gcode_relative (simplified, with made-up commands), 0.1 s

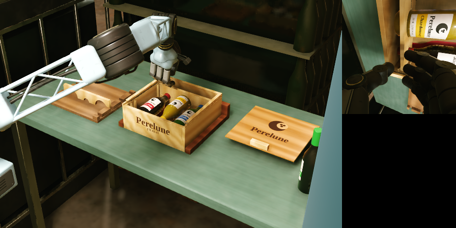R 937 -166 1047, 37 15 -92, -92 14 -35, 17, tips 0 -21 176, 30 18 178, 0 18 178, -30 18 178. Base. Camera -517 -1005 1943, 73 42 -54, 49 -87 0

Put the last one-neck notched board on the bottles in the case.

G91 G1 X-0.5 Y2.3 Z3.9 A-0.4 B0.0 C0.2 S16.7
M100 (index) 0.0 1.1 0.0
M100 (ring) 0.0 0.9 0.0
